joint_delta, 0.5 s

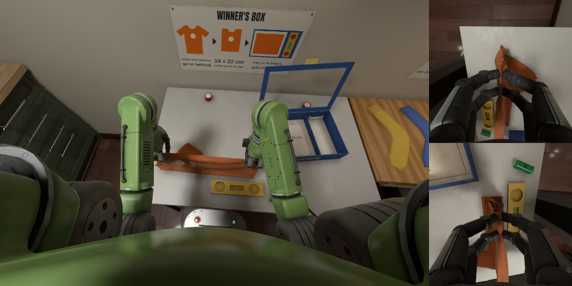R joints -14 -51 89 71 111 161 -56, 337 -124 152, -15 0 -99, -99 0 15, 0, tips 18 -9 143, 18 7 143, -18 8 143, -18 -8 143. L joints 5 -55 89 79 107 163 -78, 336 222 166, -10 0 -100, 100 0 -10, 0, tips 18 9 144, 18 -7 142, -18 -8 143, -18 8 143. Torso joints 764. Base. Camera 93 4 789, 44 3 -90, 7 -100 0

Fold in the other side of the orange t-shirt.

R511573495421500500488500t500526484i500464474m500463474r500537474 L495582508393493508498500t500475485i500534476m500537474r500463474 B500500500
